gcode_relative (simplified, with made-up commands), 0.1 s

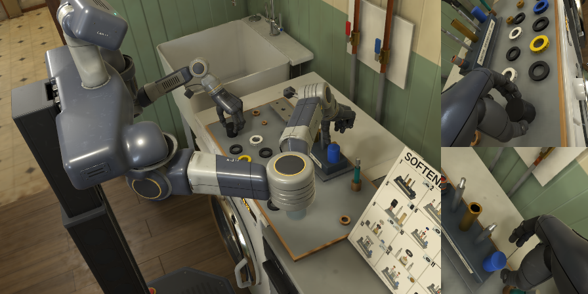R 613 -105 1012, 1 0 -100, 91 42 2, 46, tips 14 17 124, 24 77 126, 6 79 126, -10 41 59, -22 40 53. L 414 235 900, 0 0 -100, -50 87 0, 37, tips 15 -19 125, 24 -70 126, 6 -72 125, -10 -40 66, -21 -39 60. Base. Camera 44 -940 1839, 20 74 -64, 92 -37 -15

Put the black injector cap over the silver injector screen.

T1 G91 G1 X-8.0 Y11.1 Z12.1 A0.0 B-0.1 C1.0 S51.4
T2 G91 G1 X0.0 Y0.0 Z0.0 A0.0 B0.0 C0.0 S20.1
T2 M100 (thumb) 0.4 -5.0 -0.5
T2 M100 (index) -0.4 2.0 0.0
T2 M100 (middle) 0.0 2.4 -0.4
T2 M100 (ring) 0.0 0.0 -1.6
T2 M100 (little) 0.5 0.0 -1.1
